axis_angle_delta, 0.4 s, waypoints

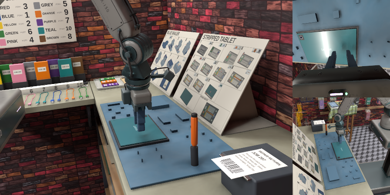R 516 31 56, -1 21 -98, 5 -98 -21, 30. Base. Camera 406 -747 359, 17 95 -28, 98 -19 -8

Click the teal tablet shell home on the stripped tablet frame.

position: -0.4 6.4 -0.7; rotation: -1.00 -0.08 0.00 10.6; gripper: 2.0
base: 0.0 0.0 0.0
